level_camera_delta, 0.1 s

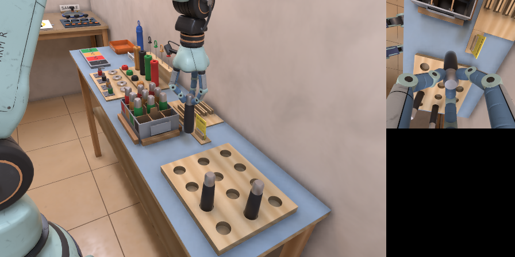R 7 350 659, 1 100 -1, 96 0 27, 18, tips 0 -17 146, 15 9 146, -15 9 146. Base. Camera 518, 3 57 82, 100 -5 0

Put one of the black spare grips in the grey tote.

R472487545501500501486t500517491i477487485m523487486 B500500500
